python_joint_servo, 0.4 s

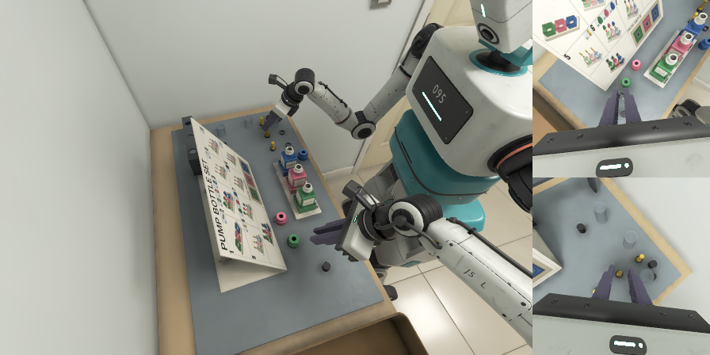R joints 20 -2 -2 113 -17 -107 23, 519 -289 76, 43 -25 -87, -50 -86 0, 32. L joints 116 74 -120 139 72 -57 39, 413 218 161, 44 -25 -87, -50 -87 -1, 13. Torso joints 367. Base. Camera 541 467 754, -1 -59 -81, -100 3 -1
right.servo_j([0.353, -0.032, -0.031, 1.976, -0.299, -1.861, 0.409])
right.gripper.move(0.032)
left.servo_j([2.027, 1.297, -2.092, 2.418, 1.262, -1.002, 0.679])
left.gripper.move(0.013)
torso.move(0.367)
base.move(0.000, 0.000, 0.000)

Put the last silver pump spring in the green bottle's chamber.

right.servo_j([0.351, -0.031, -0.033, 1.978, -0.300, -1.860, 0.409])
left.servo_j([1.986, 0.822, -1.962, 2.389, 1.214, -1.054, 1.159])
left.gripper.move(0.009)
